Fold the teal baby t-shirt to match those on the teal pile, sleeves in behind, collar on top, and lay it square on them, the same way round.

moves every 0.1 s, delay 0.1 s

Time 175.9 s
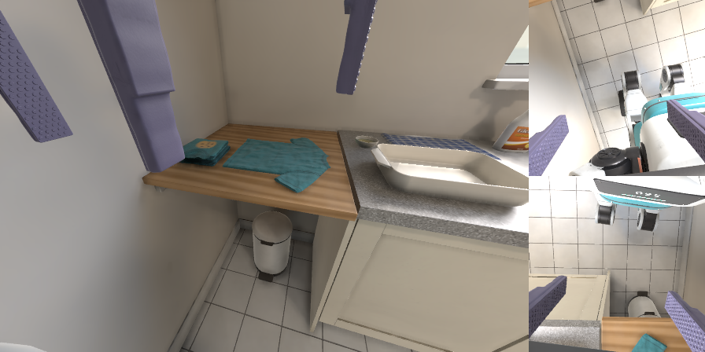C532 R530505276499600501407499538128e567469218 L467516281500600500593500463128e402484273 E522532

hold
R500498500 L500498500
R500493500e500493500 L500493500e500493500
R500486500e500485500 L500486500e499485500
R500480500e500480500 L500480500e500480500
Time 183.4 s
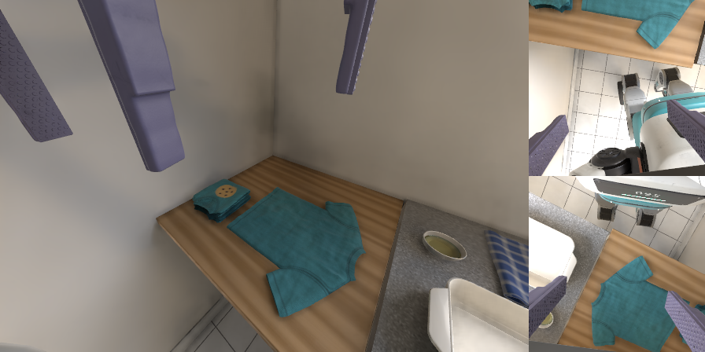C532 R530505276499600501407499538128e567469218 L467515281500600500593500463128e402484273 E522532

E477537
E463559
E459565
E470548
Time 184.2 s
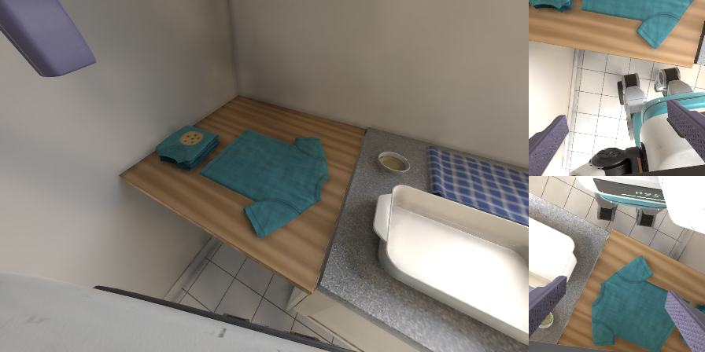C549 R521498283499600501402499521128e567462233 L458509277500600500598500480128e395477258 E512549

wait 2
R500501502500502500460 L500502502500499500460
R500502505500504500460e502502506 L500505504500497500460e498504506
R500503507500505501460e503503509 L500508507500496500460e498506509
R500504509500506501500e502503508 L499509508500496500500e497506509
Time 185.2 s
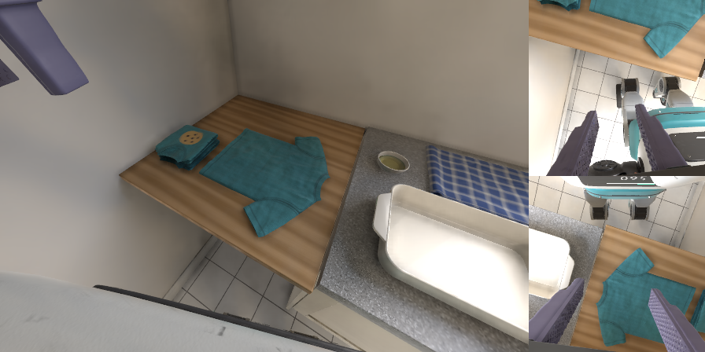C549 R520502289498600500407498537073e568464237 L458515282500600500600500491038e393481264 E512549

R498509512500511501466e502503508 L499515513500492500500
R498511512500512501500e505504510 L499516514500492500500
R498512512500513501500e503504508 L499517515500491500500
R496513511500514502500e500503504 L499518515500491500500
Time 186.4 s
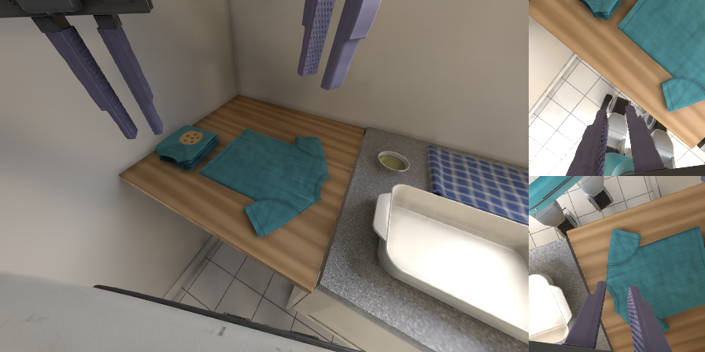C549 R515522303494600503449494586029e569468246 L456540304500600500594501535024e391488272 E512549

R493522505500516501500e503504507 L499522519500489499500
R492523504500516501500 L500522519500489499500
R491524503500516502500 L499521518501490500500
R491526502499516502500 L499521518501490501500e501511512
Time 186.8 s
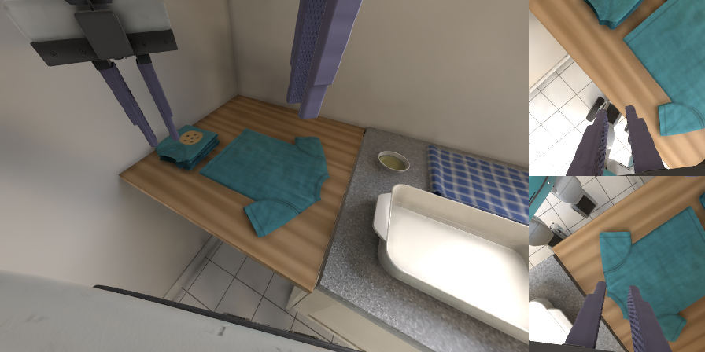C549 R511533305492600504475494597029e569469249 L456551313500600500586500552024e391491276 E512549

R491527501499516502500 L500521518500489500500e501512513
R491528500499516502500e501504508 L499520518500489500500
R490528498499515502500e501504509 L499519517501490500500
R490529497499514502500 L500519517501491500500
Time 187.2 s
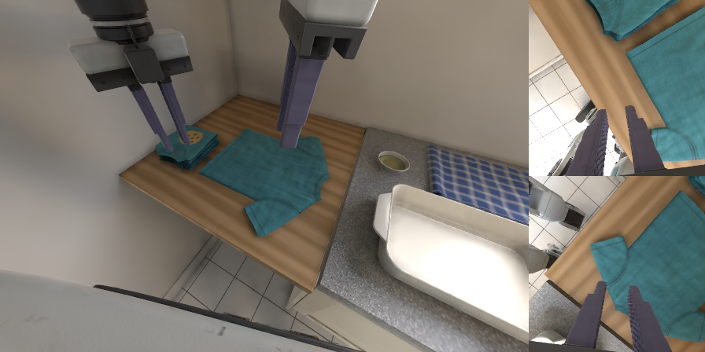C549 R507546305490599505500495600029e568471252 L456560321500600500576500565024e392495281 E512549

R489529496499514501500 L499519516500491500500
R489529496500514501500 L499518516500490500500
R490529495500513502500 L499517515501491500500e502510509
R490527494499512502500 L500516514501492499500e500513510
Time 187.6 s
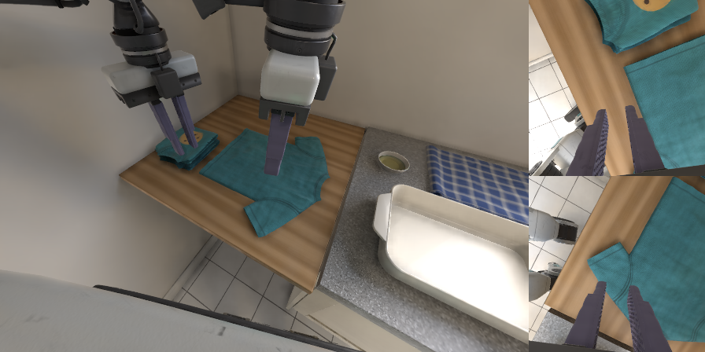C549 R502559303489599506521497598029e564471253 L455568328500600500566501575024e394498285 E512549

R491526494499512501500 L499515513500492500500e501510508
R491525495500511501500 L499515513500493500500
R492523495500510501500 L500513512501494500500
R492521495499509501500 L500511510501494500500
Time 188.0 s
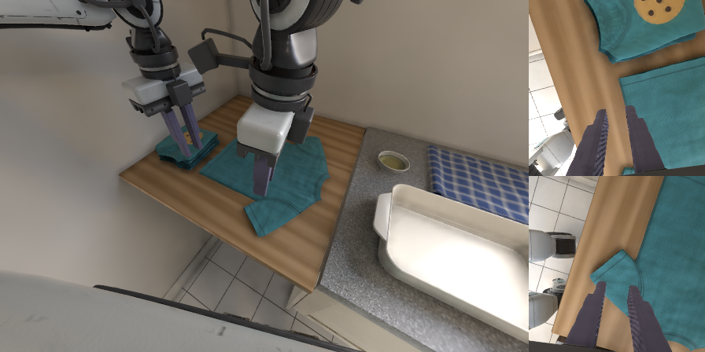C549 R499569301489599506536498593029e560471253 L455574333500600500558500581024e395501288 E512549

R492519495499507501500 L499511509500494500500
R494518495500506501500 L499510508500495500500
R496514496500506501500 L500507506500496500500
R496510497500504501500 L500505504
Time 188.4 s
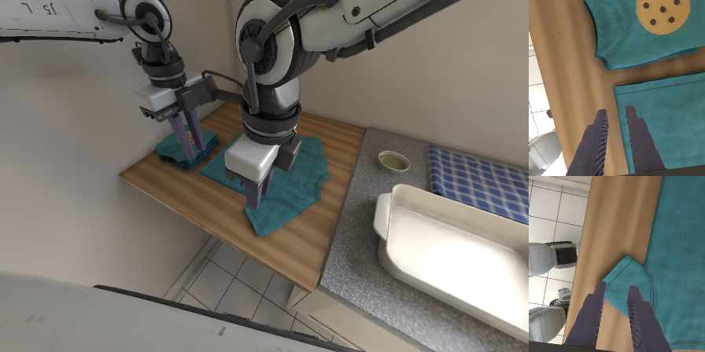C549 R496578299488599507548500588029e554472255 L455579337500600500550501586024e397503291 E512549

R498506498500502501500 L500503503501499500500
hold
hold
hold
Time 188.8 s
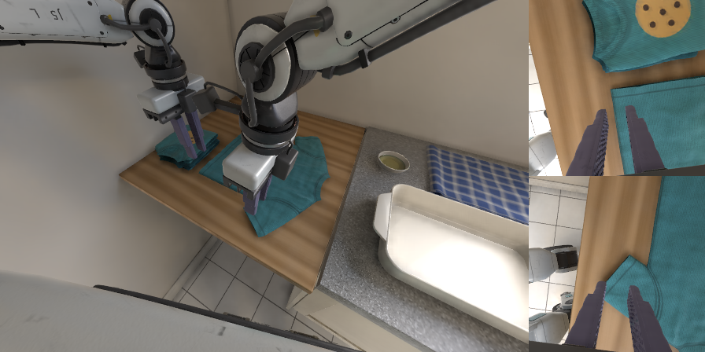C549 R495580298488599507549500587029e553472255 L455580338500600500549500587024e397503291 E512549

R499502500 L500503500
R499506501 L500506500
R500510501 L500509501e498509504
R501512500 L500512501e497512505
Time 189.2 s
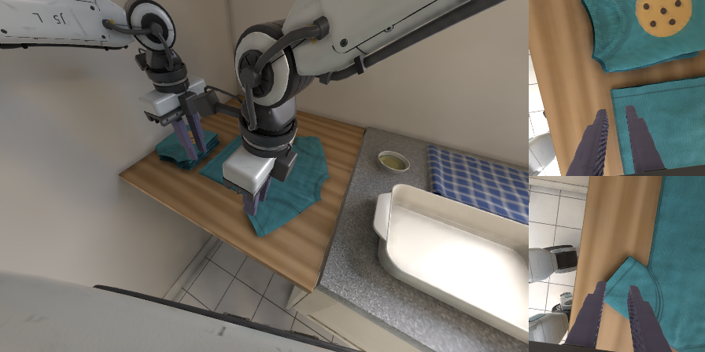C549 R495582298488599507549500587029e552473256 L455582338500600500549500587024e397505292 E512549

R501513500 L500514501
R500515501 L500515501
R501516501e499508510 L500516502
R500516501e502510512 L500517502
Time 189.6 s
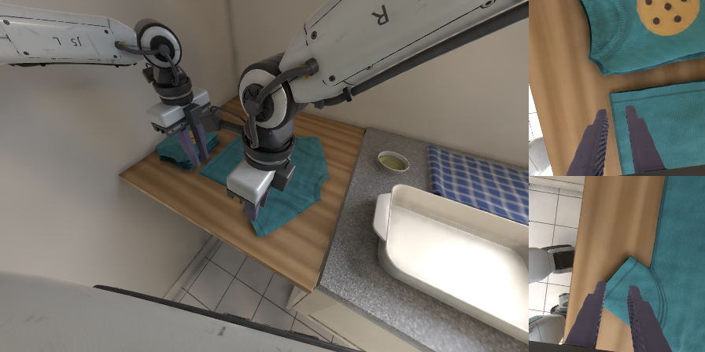C549 R495589299488599507549500587029e551476259 L455589339500600500549500587024e397509294 E512549

R500516501e499509510 L501517502
R500516500e496507507 L501515502
R501514500e497506507 L500514501
R501512501e499507507 L500513501
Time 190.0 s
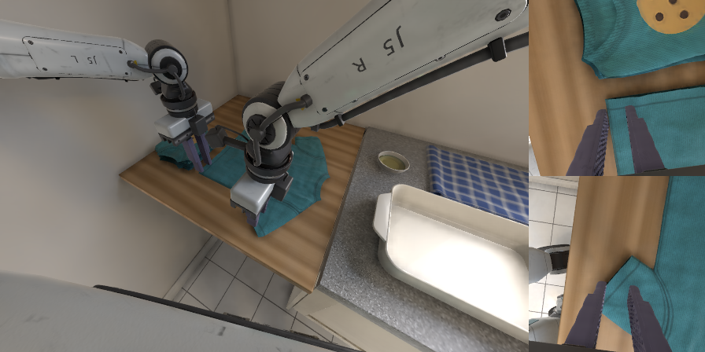C549 R495595299488599507549500587029e550479263 L455595339500600500549500587024e397510295 E512549

R500509501e500506506 L500510501
R500507500e501505505 L500507501
Re501503503
R500501500
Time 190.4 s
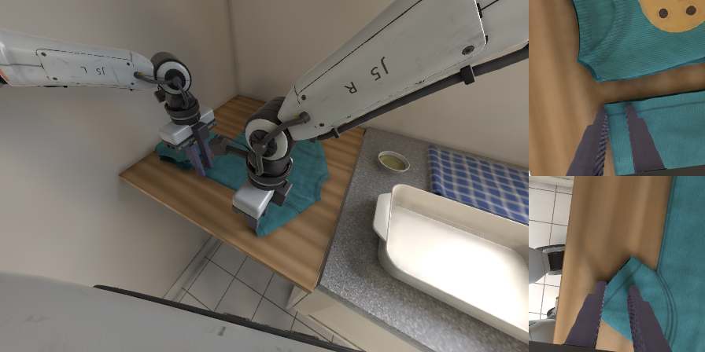C549 R495599299488599507549500587029e551481265 L455599340500600500549500587024e398512296 E512549

hold
L500500500
hold
R500501500 L500501500
R501502501 L500502500
R501503501 L500503501
R501503501e503504504 L500503501
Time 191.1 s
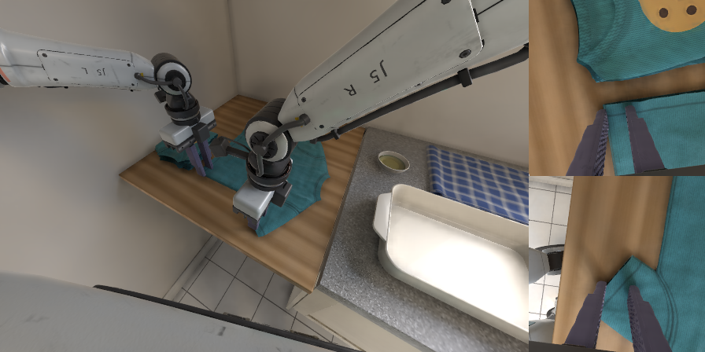C549 R496600299488599507549500587029e551482266 L455600340500600500549500587024e398513296 E512549

R501503501e505505506 L500503501
R501502501e505504505 L500503501
Re502503503
R501502501500500499497
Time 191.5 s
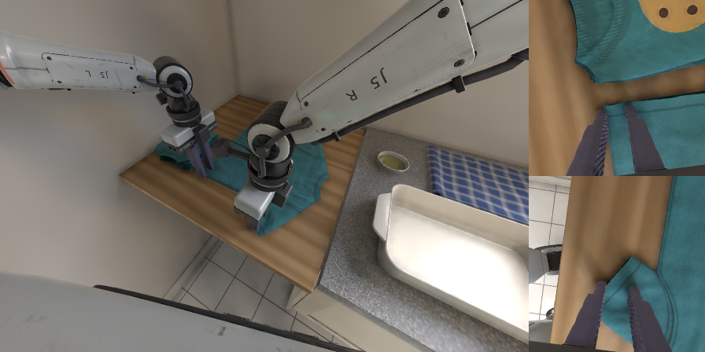C549 R496600300487599507549500587029e553484268 L455601340500600501549500587023e398513297 E512549

R501502501500500499490
R501502500500500500497
hold
R501502501500500500509
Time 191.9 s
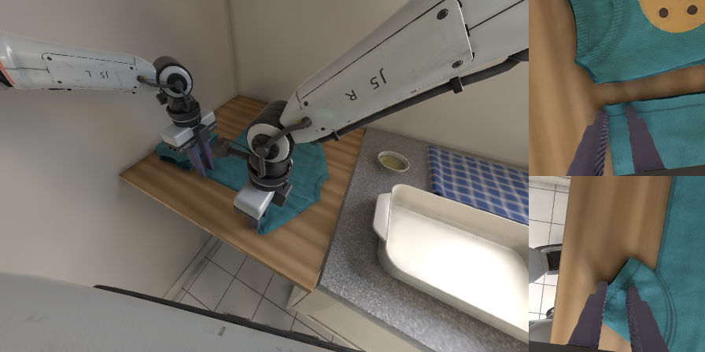C549 R496600300487599507549500587019e553484268 L455601340500600501550500587023e398513297 E512549

hold
hold
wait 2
R501502500500500499497 L500501500499500500497
hold
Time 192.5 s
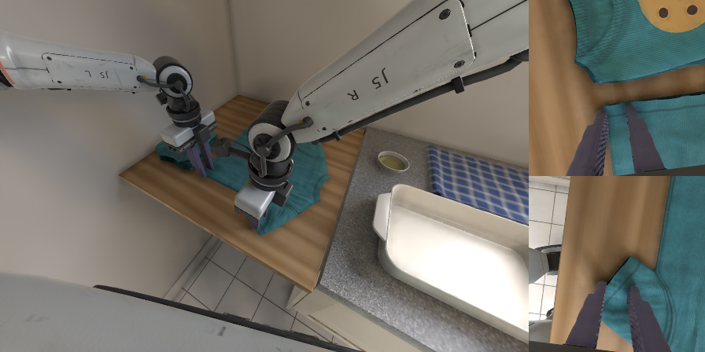C549 R496600300487599507549501587028e553484268 L455601340500600500550500587023e398513297 E512549

L500502501
L500502501500500500508
R501502501500500500497 L500502500500500500497
hold
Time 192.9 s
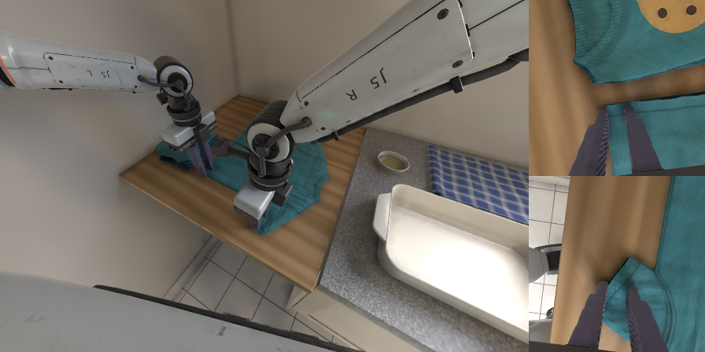C549 R496600300488599507549500587022e553484268 L455601341500600500550500587021e398513297 E512549

R500502501500500500497
L500501500500500500508
R500502500501500500497
hold
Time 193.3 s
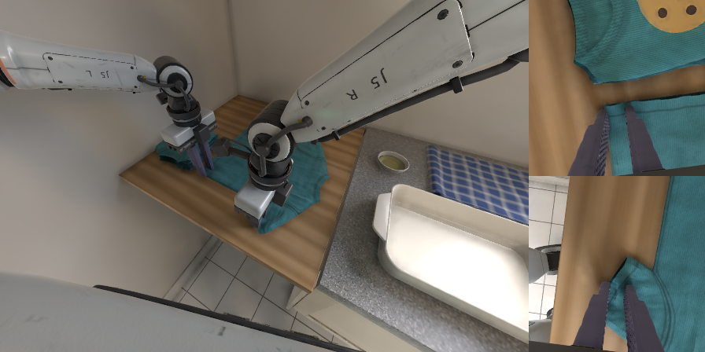C549 R496600300488599507550500587016e553484268 L455601341500600500550500587021e398513297 E512549

R501502500500500499497 L500501500499500500497
hold
R501502500500500500497 L500502500500500500500
hold
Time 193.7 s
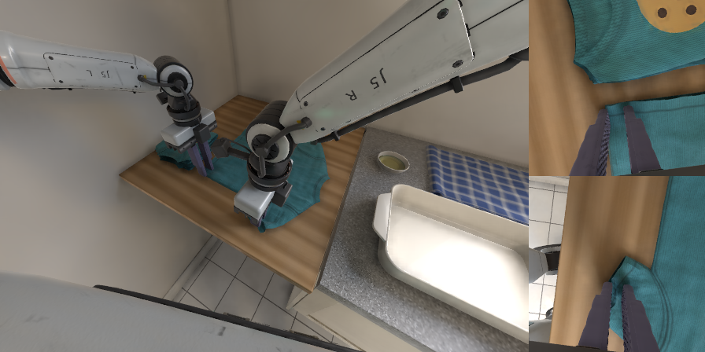C549 R496600300488599507550500587011e553483268 L455601341500600500550500587019e398513297 E512549

R501502500500499500497 L499501500500500500497
hold
R500502500500500500497 L500502500500500500497
hold
